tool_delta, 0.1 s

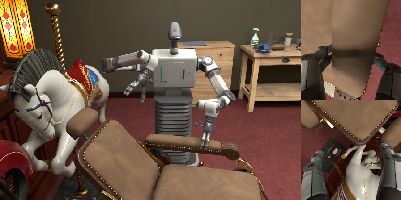R -110 569 1457, -43 81 -40, -57 -59 -57, 126, tips 0 -75 146, 12 74 147, -12 74 147. L 295 853 1342, -25 91 -32, 18 37 91, 76, tips 0 52 145, 12 -41 146, -12 -40 146. Camera 1648, -1 38 93, 100 3 0

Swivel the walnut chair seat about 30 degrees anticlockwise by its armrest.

R497502503500500500500i500500500m500500500 L543486513504500489485t500468497i500517498m500518497
